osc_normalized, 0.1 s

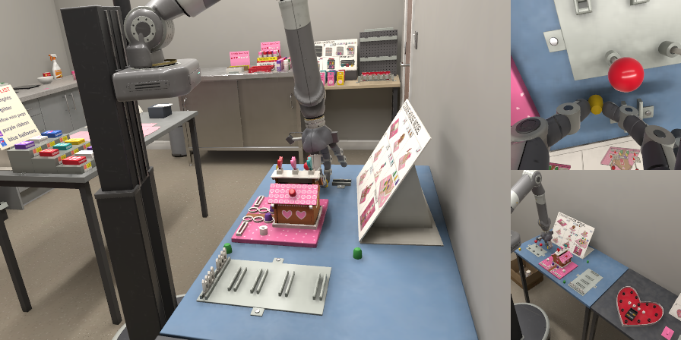R 540 -10 42, 12 0 -99, 43 90 6, 14, tips 0 -19 176, 30 113 166, 0 18 177, -30 113 166. Base. Camera 410 -1261 546, -6 94 -34, 100 4 -9

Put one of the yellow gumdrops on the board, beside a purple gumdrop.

[-0.033, -0.016, 0.115, 0.006, 0.003, 0.007, 1.00, 0.000, 0.000, 0.000, 0.000, -0.015, 0.008, 0.000, 0.000, 0.000, 0.000, -0.015, 0.011, 0.000, 0.000, 0.000]
